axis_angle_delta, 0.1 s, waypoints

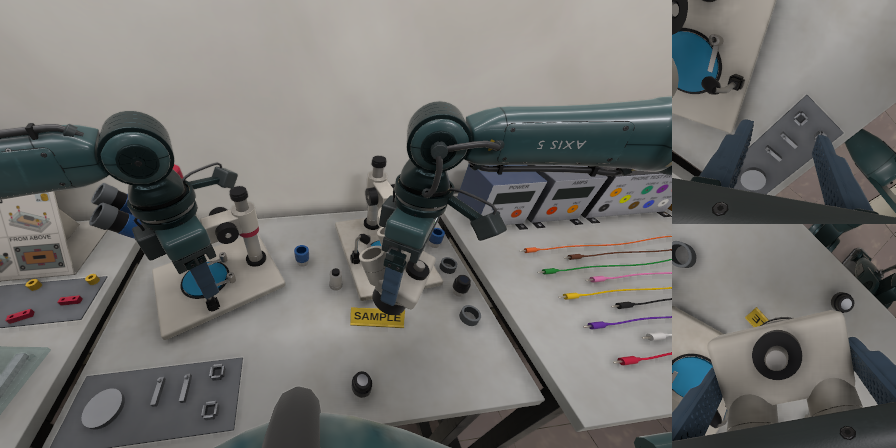R 382 -145 965, -6 4 -100, -80 60 7, 104. L 410 161 961, 0 -1 -100, -84 -54 0, 54. Base. Camera 114 -10 1303, 75 -9 -65, -12 -99 0

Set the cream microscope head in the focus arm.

right position: 4.6 -1.3 4.5; rotation: 0.02 -0.14 0.99 35.1; gripper: 9.4
left position: -0.1 0.0 0.0
base: 0.0 0.0 0.0
